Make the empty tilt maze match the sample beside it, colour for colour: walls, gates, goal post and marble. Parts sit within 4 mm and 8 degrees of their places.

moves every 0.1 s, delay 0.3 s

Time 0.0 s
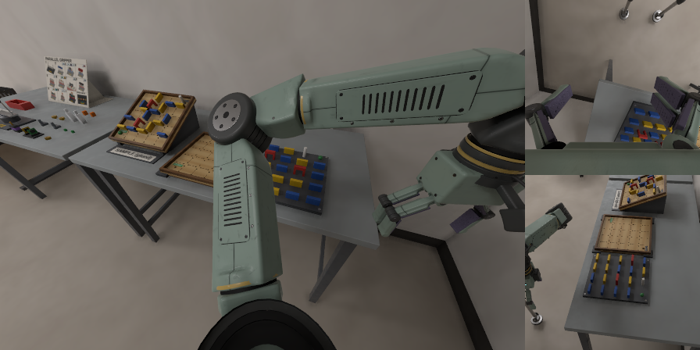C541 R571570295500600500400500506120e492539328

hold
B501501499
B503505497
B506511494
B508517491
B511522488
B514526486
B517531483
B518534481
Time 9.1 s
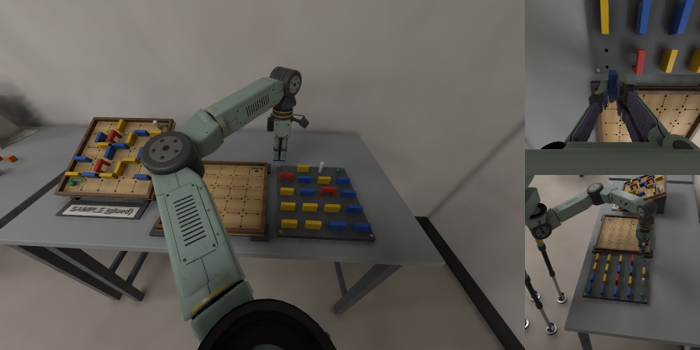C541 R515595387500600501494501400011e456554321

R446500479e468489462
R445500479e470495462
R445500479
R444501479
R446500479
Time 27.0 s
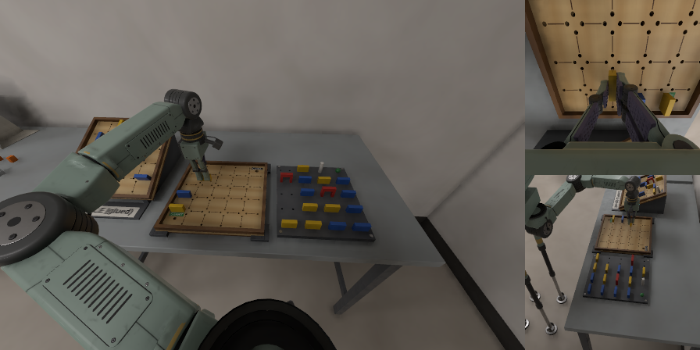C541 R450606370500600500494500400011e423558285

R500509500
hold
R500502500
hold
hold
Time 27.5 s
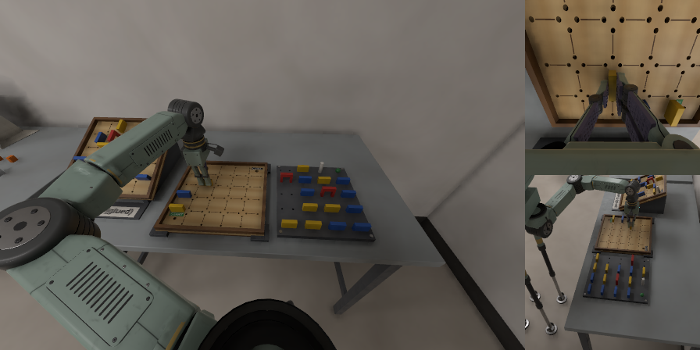C541 R450611370500600500494500400011e422561285

R500501500500500500511
hold
R500501500
hold
R500495500
R500487500
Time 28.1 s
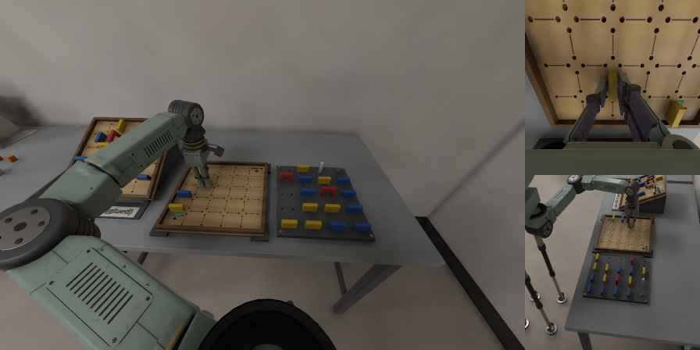C541 R450611370500600500494500400021e422561285

R505478500
R512472498
R525473496
R538481495
R548490494
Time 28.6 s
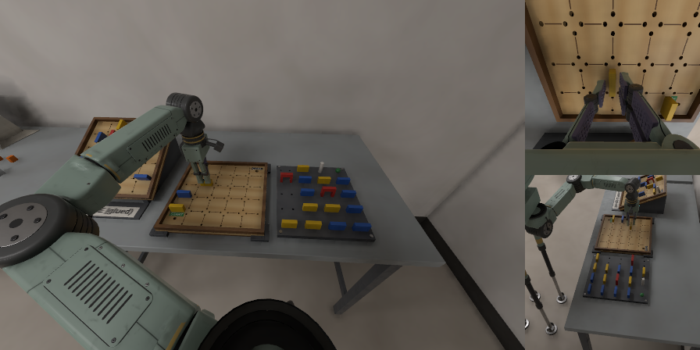C541 R451605370500600500494500400022e423559285

R552496493
R551499493
R550500493
R552500493
R552500493
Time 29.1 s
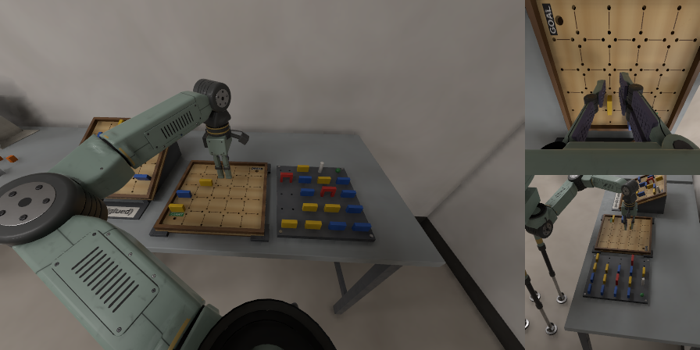C541 R473598367500600500494500400022e427552290

R551500493
R550500494
R551500494
R552500493
R550500493
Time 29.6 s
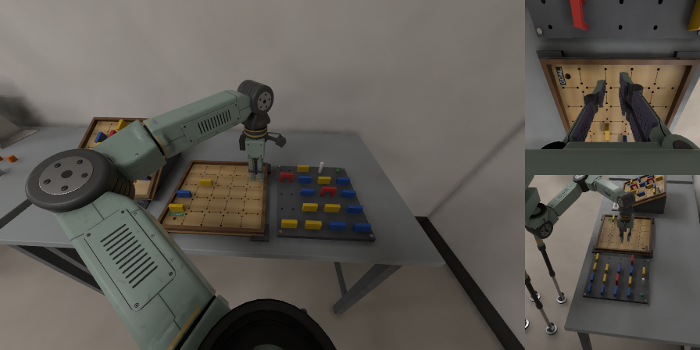C541 R499598363500600500494500400022e434549300

R550500493
R549503493
R548508493
R538513495
R525517497
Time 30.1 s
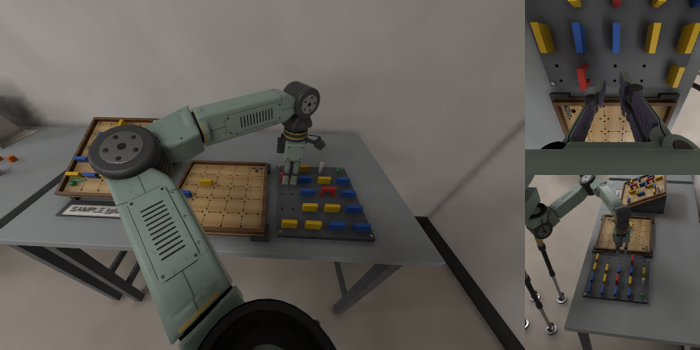C541 R526598360500600500494500400022e448546312

R512515499
R504508499
hold
R500500500
hold
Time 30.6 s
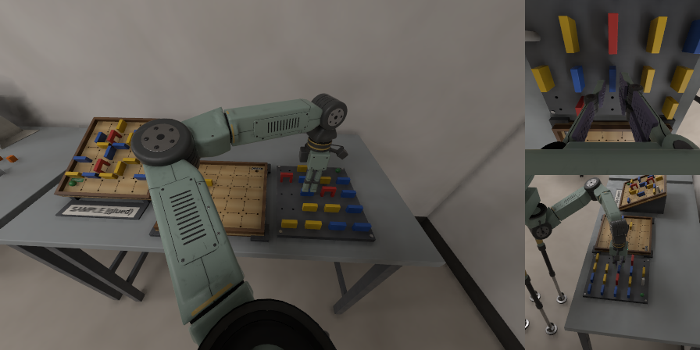C541 R541605358500600500494500400022e459547320

R500504500
R500510500
R500514500
R500512500
R500509500
R500505500
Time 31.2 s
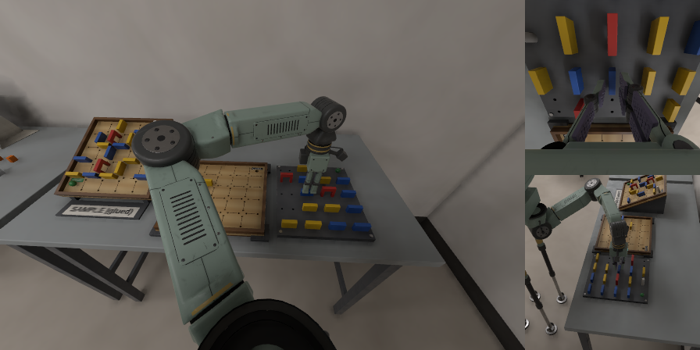C541 R541607358500600500494500400022e458548320

hold
hold
R499500500500500499478
hold
R500500500500500500500
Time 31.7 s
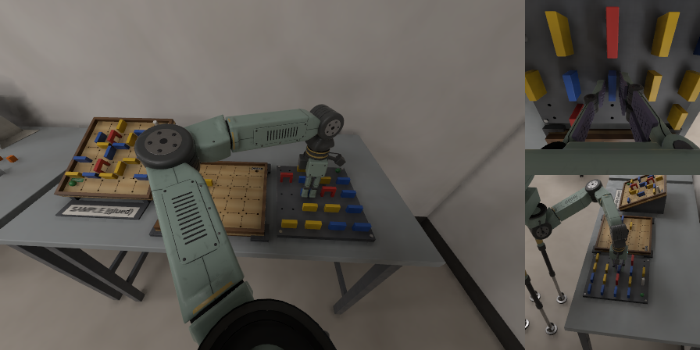C541 R541611357500600500494500400022e458550321

hold
hold
hold
R500499500
R500493500
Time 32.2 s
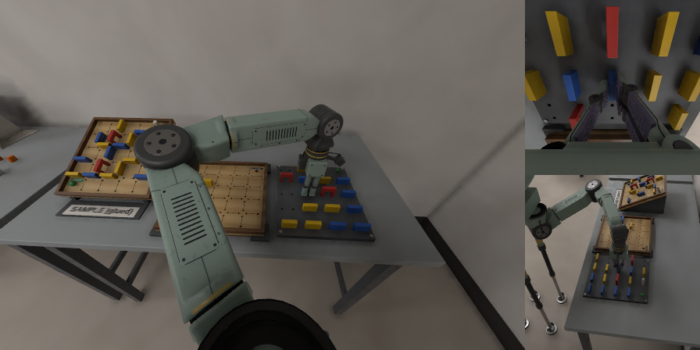C541 R541611357501600500494500400011e458550321

R499485500
R495477499
R488473498
R474475495
R461482493
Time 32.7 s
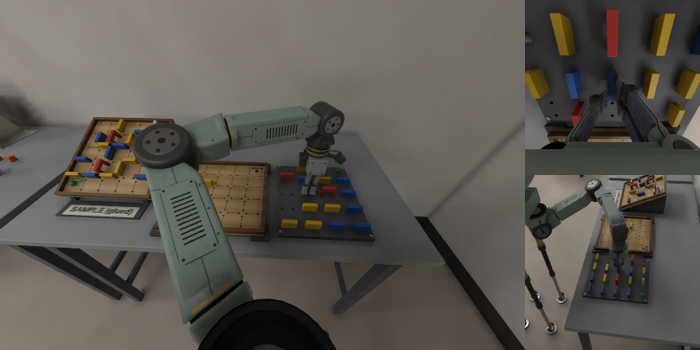C541 R540608357501600500494500400011e458549320

R453490491
R450496490
R449500490
R450500491
R448500491
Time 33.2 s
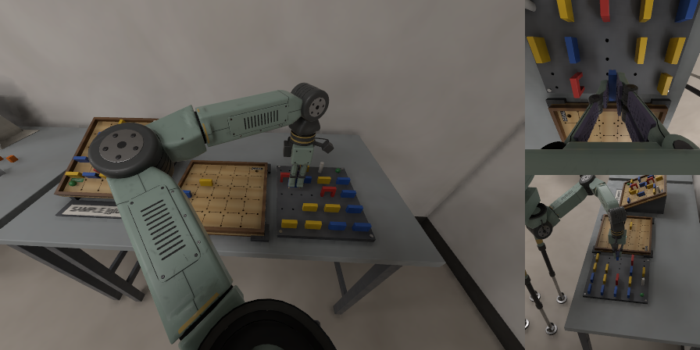C541 R526597355501600501494501400011e447545310

R449500491
R449501490
R450501490
R449500490
R449500491
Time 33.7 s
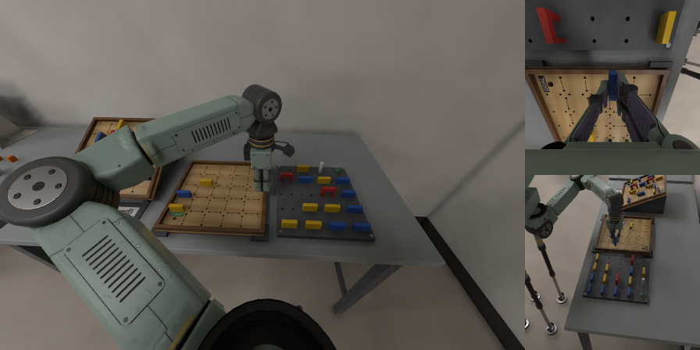C541 R499597350501600501494501400011e429549292

R448500491e485506464
R449500490
R450501490e492496464
R454503491e496491467
R460507493e496497473
